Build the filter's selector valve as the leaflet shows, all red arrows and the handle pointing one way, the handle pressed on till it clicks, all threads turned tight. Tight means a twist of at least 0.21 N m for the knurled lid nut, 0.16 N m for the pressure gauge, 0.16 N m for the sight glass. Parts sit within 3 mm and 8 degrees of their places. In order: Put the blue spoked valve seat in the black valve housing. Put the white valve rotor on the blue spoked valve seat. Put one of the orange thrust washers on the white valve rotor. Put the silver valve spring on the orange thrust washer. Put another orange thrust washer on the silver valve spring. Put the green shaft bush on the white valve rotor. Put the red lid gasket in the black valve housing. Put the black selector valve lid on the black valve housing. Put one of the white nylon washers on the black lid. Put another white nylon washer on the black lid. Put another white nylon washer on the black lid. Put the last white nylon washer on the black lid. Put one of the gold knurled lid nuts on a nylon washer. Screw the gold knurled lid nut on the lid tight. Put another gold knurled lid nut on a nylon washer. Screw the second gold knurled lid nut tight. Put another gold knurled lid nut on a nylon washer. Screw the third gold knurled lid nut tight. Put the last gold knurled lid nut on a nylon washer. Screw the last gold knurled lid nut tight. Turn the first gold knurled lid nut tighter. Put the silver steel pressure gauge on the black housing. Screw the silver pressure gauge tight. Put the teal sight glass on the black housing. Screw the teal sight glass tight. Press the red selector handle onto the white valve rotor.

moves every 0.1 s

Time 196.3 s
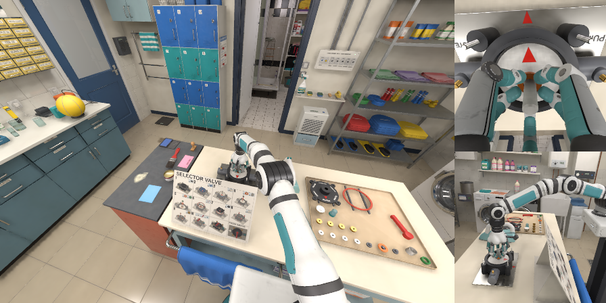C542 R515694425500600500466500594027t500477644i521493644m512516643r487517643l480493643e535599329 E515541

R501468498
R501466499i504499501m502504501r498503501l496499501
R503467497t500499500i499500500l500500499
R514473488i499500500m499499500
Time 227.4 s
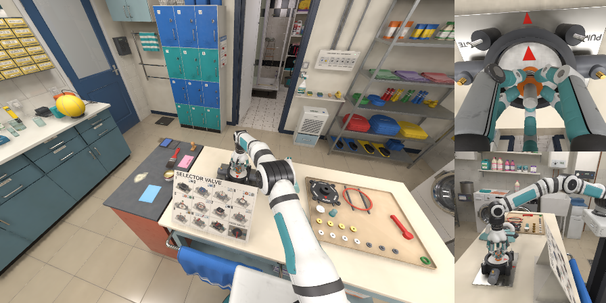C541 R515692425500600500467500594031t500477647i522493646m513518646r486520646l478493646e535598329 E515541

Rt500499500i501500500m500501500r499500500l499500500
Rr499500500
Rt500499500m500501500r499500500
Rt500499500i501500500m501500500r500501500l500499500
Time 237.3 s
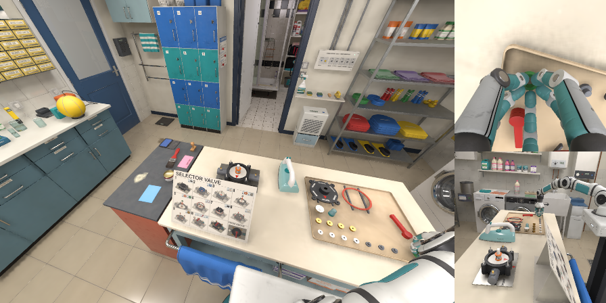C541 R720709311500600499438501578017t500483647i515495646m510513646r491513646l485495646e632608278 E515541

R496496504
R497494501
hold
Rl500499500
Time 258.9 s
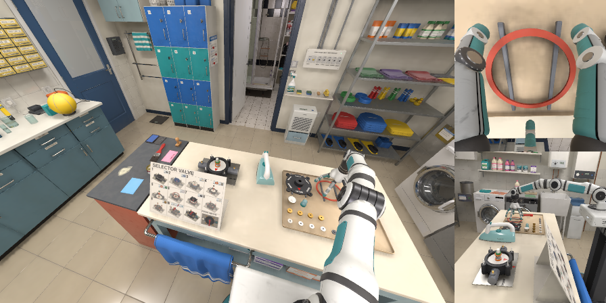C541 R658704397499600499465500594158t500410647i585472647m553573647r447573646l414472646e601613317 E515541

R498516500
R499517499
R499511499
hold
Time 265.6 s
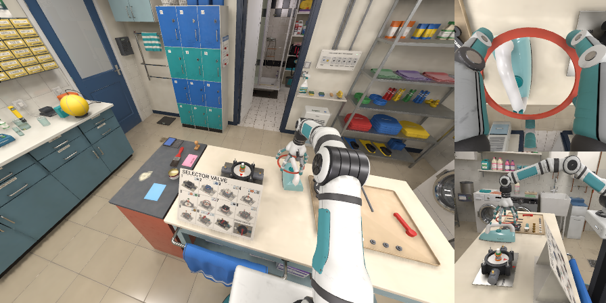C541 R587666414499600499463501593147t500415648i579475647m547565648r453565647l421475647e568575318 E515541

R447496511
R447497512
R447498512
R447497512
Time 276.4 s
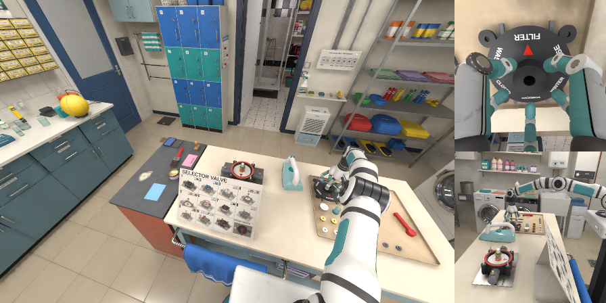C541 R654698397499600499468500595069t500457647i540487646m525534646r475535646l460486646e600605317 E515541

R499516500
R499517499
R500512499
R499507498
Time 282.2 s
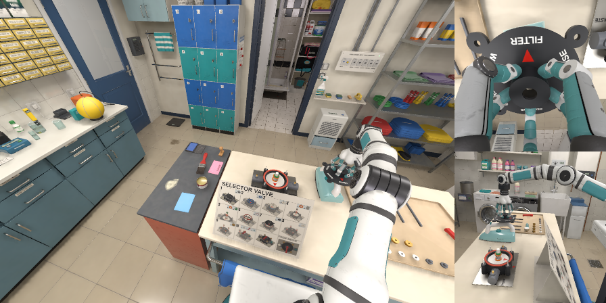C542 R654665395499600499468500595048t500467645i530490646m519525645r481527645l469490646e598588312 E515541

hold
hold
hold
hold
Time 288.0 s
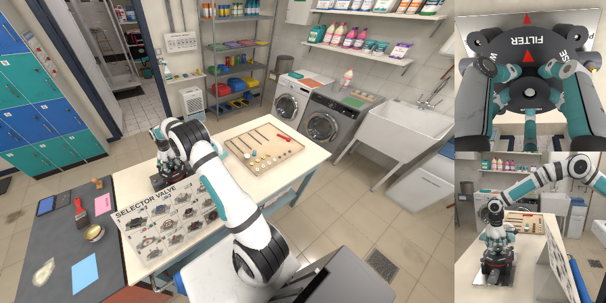C545 R412686404500600499407501538048t500467645i530490646m518525645r481527645l469490646e471575337 E467544

R502510500
R502509500
hold
R501500500
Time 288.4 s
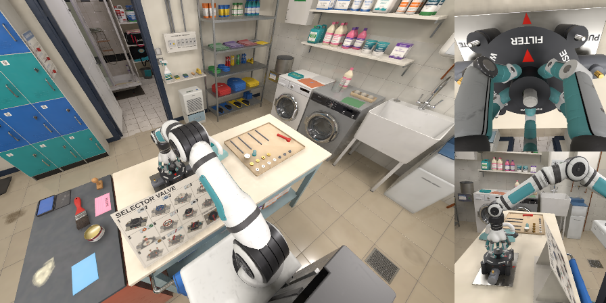C545 R412690404500600499407501538048t500467645i530490646m518525645r481527645l469490646e471577338 E467544

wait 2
R501499499t501517493i472508485m483481487r518479486l527509485
Rt500506498i490503496m494493497r507492497l510503496
Rt500499500i500500501m500500501r500500501l500500501
Ri501500500m500501500r500501500l499500500
hold
Rt500500499i500500499m500500499r500500499l500500499
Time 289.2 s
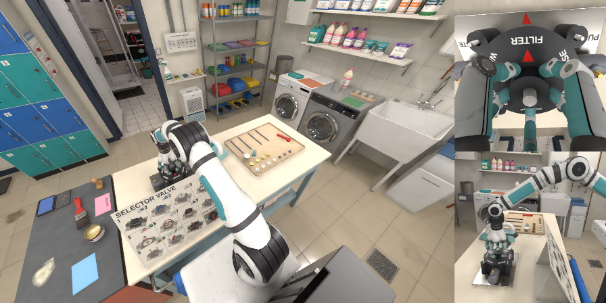C545 R411690404500600499407501538053t500465646i532490646m520527646r479529646l467489646e470577338 E467544

Rt500498499i502499499m501502499r499502499l498500499
Rt500496500i504499500m502504500r498503500l496499500
Rt500496500m503504500r498503500l496499500
R502499500t500498500i503499500
Rt500499501i504499501m502503501
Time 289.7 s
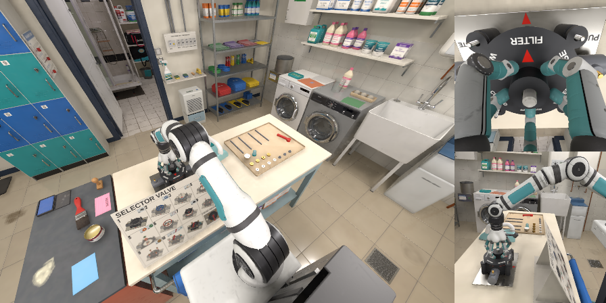C545 R412690404500600499407501538061t500461645i535489646m522530646r477531646l463488646e470577338 E467544

Rt500499501r499501500l498499500
Rm501502501r499501501
Rr499501501
R501498500i501499500m501501500
R501493500l500500501
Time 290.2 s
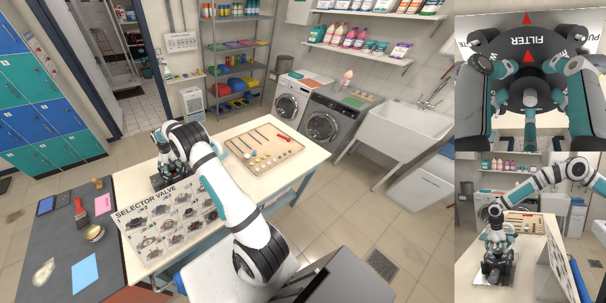C545 R412690404500600499407501538064t500460646i538488647m524532647r476533647l461487646e470577338 E467544

R501487499
R502480499
R502478499
R501479500
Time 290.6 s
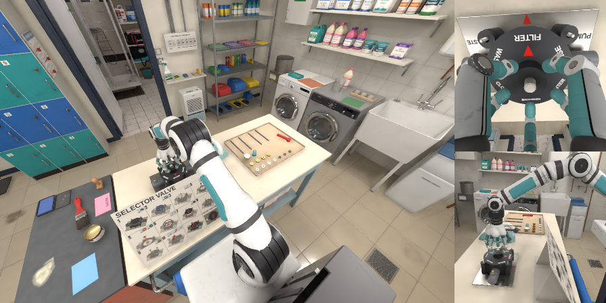C545 R412682404500600499407501538065t500460646i539487647m524533647r476533647l461487647e472574336 E467544

R501485500
R501491500
hold
hold
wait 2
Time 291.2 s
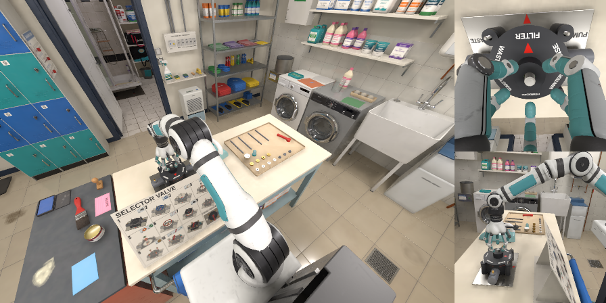C545 R412679404500600499407501538065t500460646i539487647m524533647r476533647l461487647e472572336 E467544

R508492501t500501501i498501500m499499500r501498500l502501500
R517485502t500504501i494502500m497496500r503496500l506502500
R533483505t500508500i491503500m495493500r505493500l509503500
R547487508t500510500i489504500m494491500r506491500l511504500
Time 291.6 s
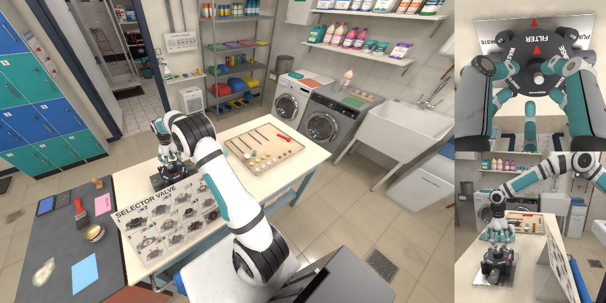C545 R419675406500600499407500538057t500463647i534489647m522530647r478530647l466489647e477568335 E467544

R555491510t500511500i489504500m493490500r507490500l511504500
R556495510t500505500i494502500m496494500r503496500l506502500
R556497510500499500500t500505500i495502500m497496500r504496500l505502500
R556498510t500503499i496501498m498497499r503497499l504501498
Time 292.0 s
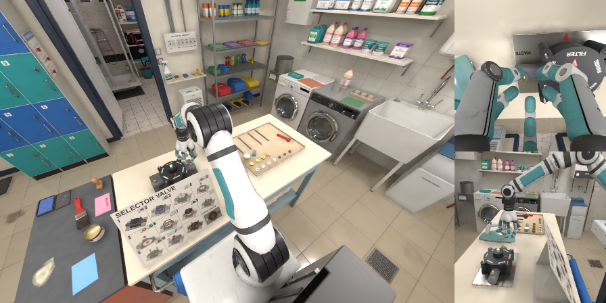C545 R441672410499600499407500537038t500473647i525492647m516522647r484522647l475492647e488560334 E467544

R556498510t500509496i488504494m493491495r507490495l512504494
R556499509500499499500t500501499i498500499m499499499r501499499l502500499
R556500509t500505498i493502497m496494497r504494497l507502497
R556501509t500497502i505498503m502503502r497503502l495498503
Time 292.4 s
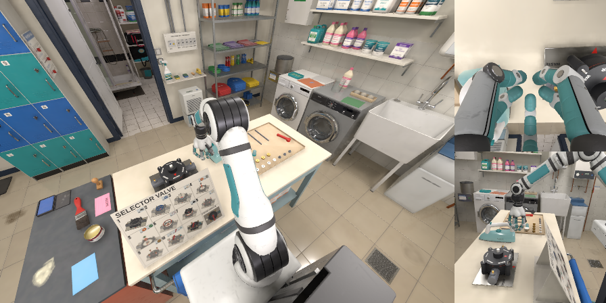C545 R465672415500600499407500536027t500478645i519494644m513517644r488517645l481494644e498556335 E467544

R556500510t500500501i500500501m499500500r500499500l501500500
R556501510500499500500t500504498i494502497m496495497r504494497l506502497
R556502510t500499501i503499502m502502502r498502502l497499502
R556503509l495499502
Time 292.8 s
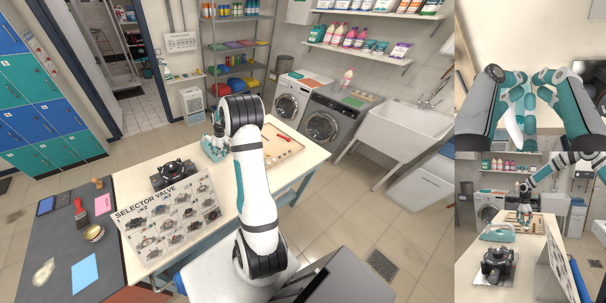C545 R489673420499600499406500535021t500480644i516495644m510515643r490514644l484495643e508555337 E467544

R555503509i507498503m504505503r496506503l493498503
R555503509500499499500t500498501
R555504509
R555504509
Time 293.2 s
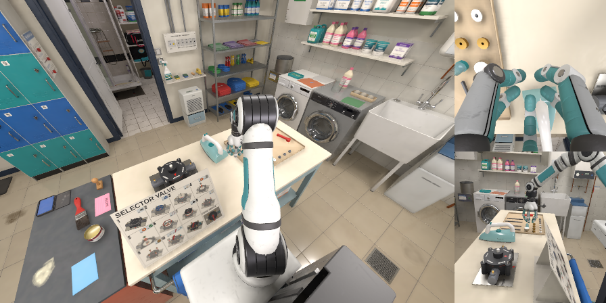C545 R512675424500600498406500534032t500476647i523493647m514519646r486519647l477493646e517556340 E467544

R555504509
R555505509501499500500
R555507509
R554509509
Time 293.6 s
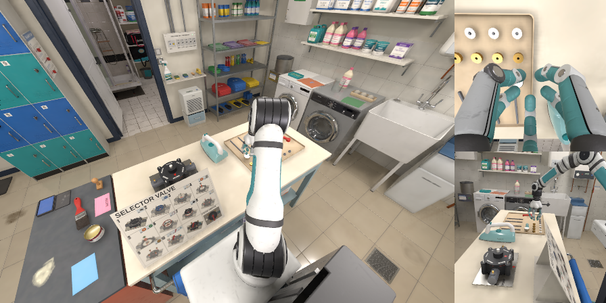C545 R536678429499600499406499533032t500476647i523493647m514519646r486520647l477493646e527561344 E467544

R553511509500499499500
R552514508
R550520508
R546526507
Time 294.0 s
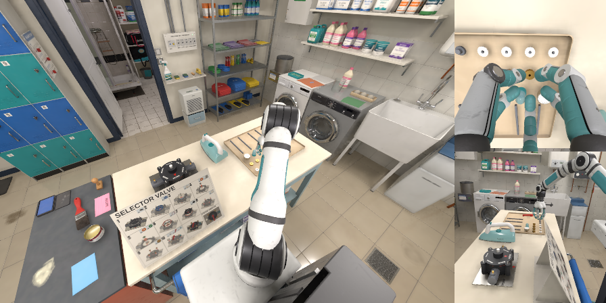C545 R558685433499600498405500532032t500476647i523492647m514519646r486520647l477493646e537569349 E467544

R536533505
R525537504
R513533502
R505524499
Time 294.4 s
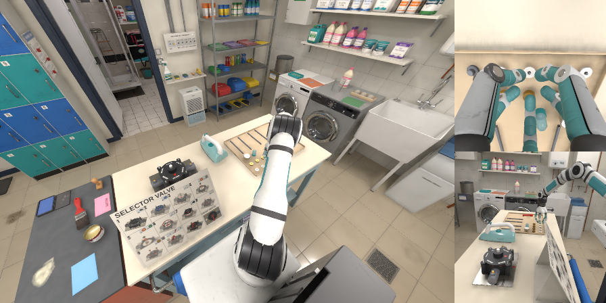C545 R570700435499600498405500533032t500476647i523492647m514519646r486520647l477493646e544581355 E467544

R500512498
hold
hold
hold
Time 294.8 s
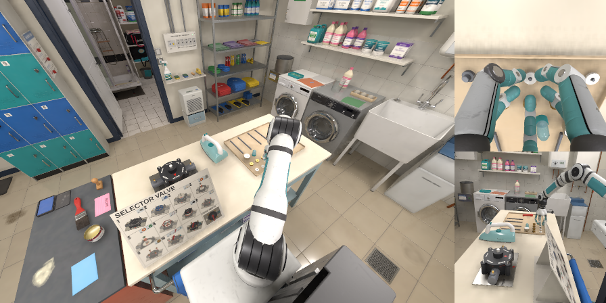C545 R570703435500600499405500533032t500476647i523492647m514519646r486520647l477493646e544583355 E467544

R500499499
hold
R499499498
hold
R499499499500499500500
hold
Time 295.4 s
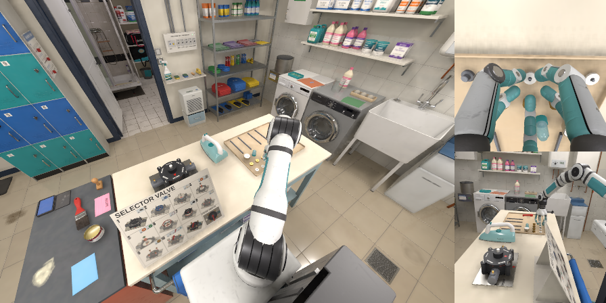C545 R570703435500600499405500532032t500476647i523492647m514519646r486520647l477493646e544583355 E467544

hold
R499504499
R498510500
R498516500
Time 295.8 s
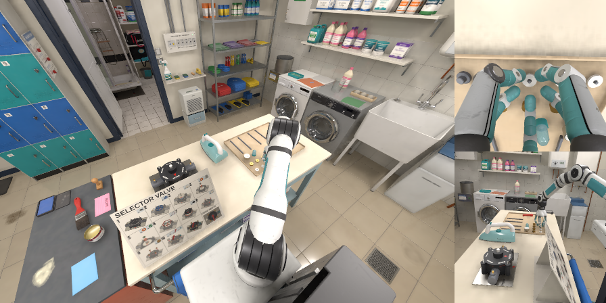C545 R570706435500600499405500532032t500476647i523492647m514519646r486520647l477493646e544585356 E467544

R499516499
R500510498
hold
R500499499
hold
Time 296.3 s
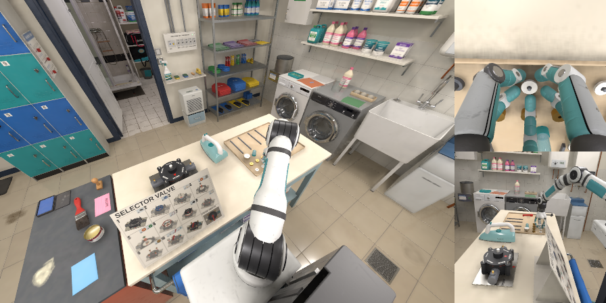C545 R570710435500600499405500532032t500476647i523492647m514519646r486519646l477493646e545588358 E467544

Rt500502500i498501500m499499500r501499500l501500500
Rt500505500i495502500m497497500r503496500l504501500
Rt500505500
Rt500505500i495502500m497496500r503496500l504502500
Rt500505500i495502500m497496500r503496500l505502500
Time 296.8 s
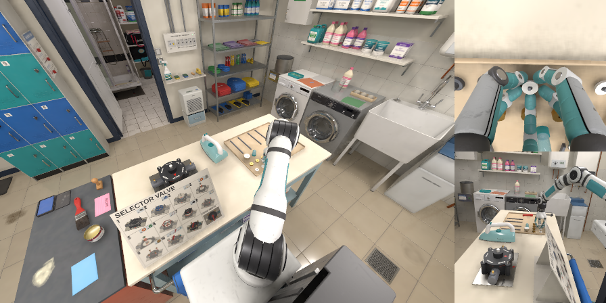C545 R570710435500600499405500532024t500481647i519494647m512517646r488516647l480493646e545588358 E467544

Rt500505500i495502500m497496500r503496500
Rt500500499i499500500m497496500r500500499l505501500
Rt500503498i496501497m499498498r502497498l503501498
Rt500508496i490503494m495493495r506492495l508502495
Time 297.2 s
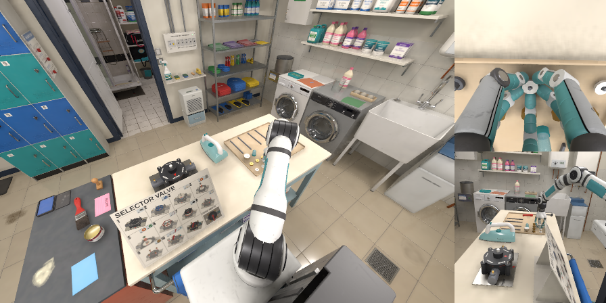C545 R570710436500600499405500532020t500482647i518495648m510514647r489516647l483495647e545588358 E467544

Rt500512494i484505491m492489492r509487492l513504492
Rt500512494i484505491m491487492r510486491l515505491
hold
Ri485506492m492488492l515504492
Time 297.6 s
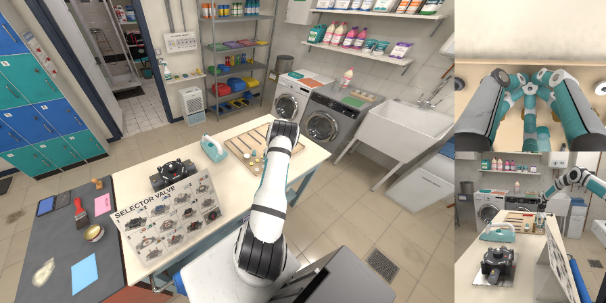C545 R570711435500600499405500532018t500484647i515494646m510514646r489514646l484495646e545588358 E467544

hold
hold
R499490499
R499480499
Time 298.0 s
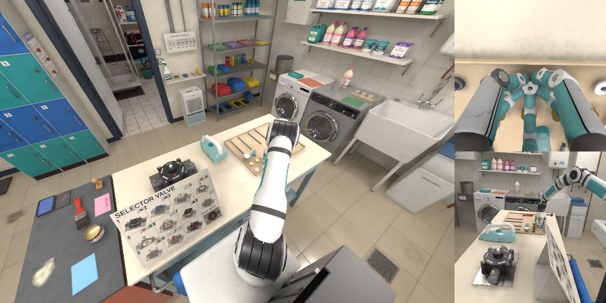C545 R569709435500600498405500532017t500484647i515494647m510513646r489514646l484496646e544587357 E467544

R496469498i485508491r510488492l515503492
R491463497
R480460497
R468462496
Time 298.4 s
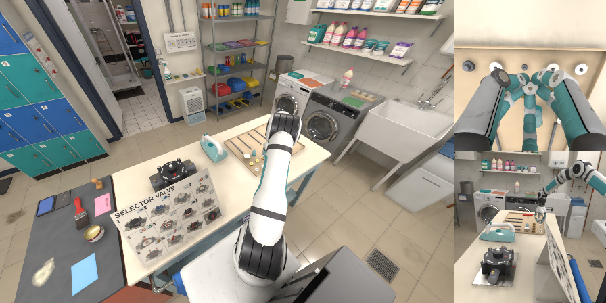C545 R565695435500600499405500532018t500484646i516495647m510514646r489514646l484495646e541577353 E467544

R457467494500501500500
R452473494
R448480493
R446485493i485507491m491488492r511488491l515502492
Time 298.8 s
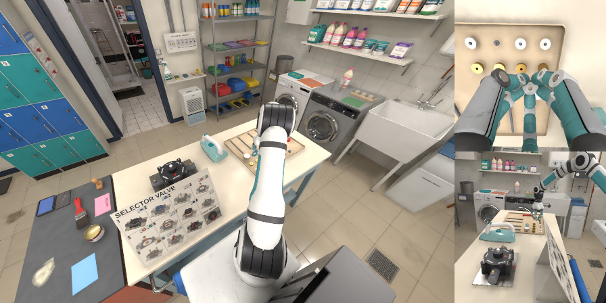C545 R545683433500600499406501533018t500484646i516495647m510514646r489514646l484495646e531566348 E467544

R445488493
R445490493
R444492492500501501500
R444493490
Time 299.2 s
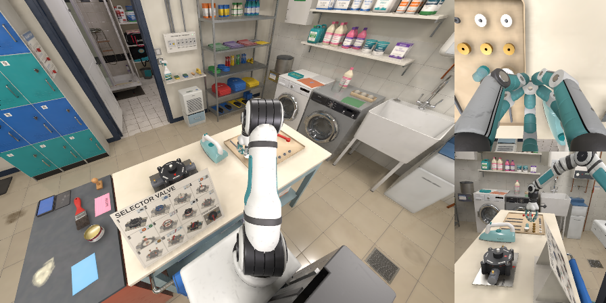C545 R522679430500600499406500533018t500484647i516495647m509514646r489514646l484495646e521561345 E467544

R445493489
R446494488
R446494487
R446495485499501500500
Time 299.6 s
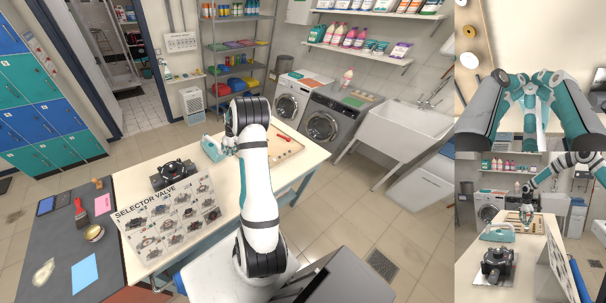C545 R498677425500600499406500534018t500484647i516495647m509514646r489514646l484495646e511558341 E467544

R446495483r512489492l514504492
R447495482
R448496481
R448497479500501501500m492487492r511487491
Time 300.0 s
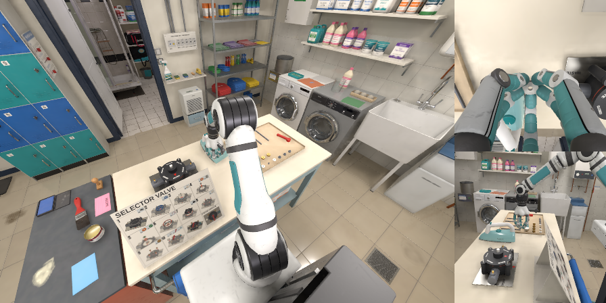C545 R475675418501600499406501535018t500484646i516495647m509514646r490515647l484495646e502557337 E467544

R448497477
R449497476
R450498475
R451499474i485508491r509486491
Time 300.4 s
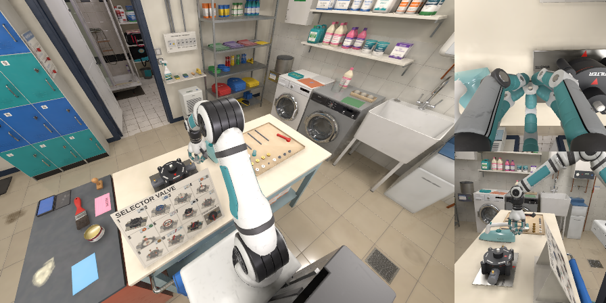C545 R453675407500600499406501535018t500484646i516495647m510514646r490515647l484495646e493556333 E467544

R452499473
R452499473500501501500
R452500472
R452501472
